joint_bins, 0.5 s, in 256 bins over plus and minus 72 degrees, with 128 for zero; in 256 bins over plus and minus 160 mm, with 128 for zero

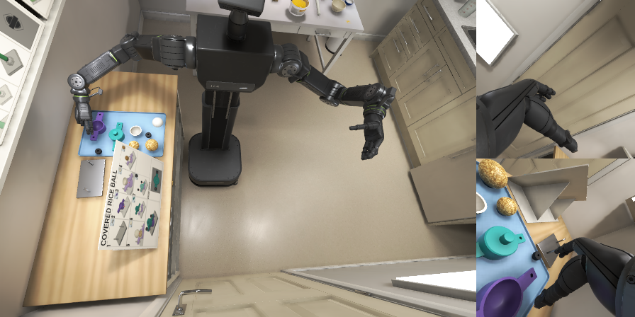R joints -52 34 55 74 115 -54 -105, 146 -647 118, 24 -23 -94, 94 31 16, 81, tips 13 -8 104, 20 87 105, 5 87 105, -8 34 55, -18 33 50. L joints 2 58 44 121 92 -62 88, 448 368 603, 48 -88 -2, -86 -47 19, 81, tips 13 10 103, 18 -89 104, 3 -89 105, -11 -90 102, -24 -88 86. Torso joints 924. Base. Camera 730 -113 1161, -37 16 -92, 5 99 15

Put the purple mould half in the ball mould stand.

135 119 130 120 122 125 86 254 128 128 128 128 128 128 128 128 128 128 128 128 128 128 128 128 128 128 128 128 128 128 255 128 128 128 128 128 128 128 128 128 128 128 128 128 128 128 128 128 128 128
